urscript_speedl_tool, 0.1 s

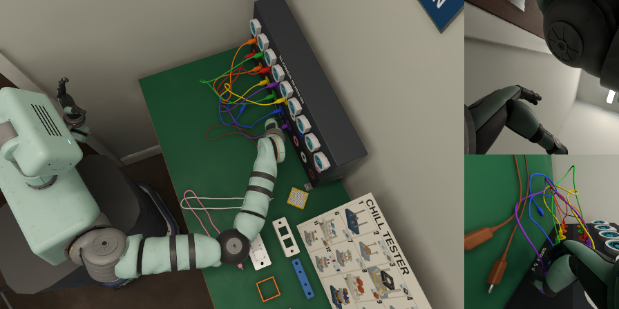R 163 1033 427, 56 80 21, -35 0 94, 0, tips 18 35 90, 15 54 92, 5 36 63. L -471 874 466, 68 -72 -13, 45 55 -71, 81, tips 13 10 103, 18 -89 104, 3 -90 105. Base. Camera 1875, 0 95 31, 100 0 0

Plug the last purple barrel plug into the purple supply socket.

speedl(in_tool([-0.019, -0.009, 0.013, 0.00, 0.00, 0.00]), a=5) # right
rq_move(254) # right
set_thumb([0.001, 0.012, -0.005]) # right
set_index([0.000, 0.000, 0.000]) # right
set_middle([0.000, 0.000, 0.000]) # right
speedl(in_tool([0.000, 0.000, 0.000, 0.00, 0.00, 0.00]), a=5) # left
rq_move(0) # left
set_thumb([0.000, 0.000, 0.000]) # left
set_index([0.000, 0.000, 0.000]) # left
set_middle([0.000, 0.000, 0.000]) # left
set_base([0.000, 0.000, 0.00])
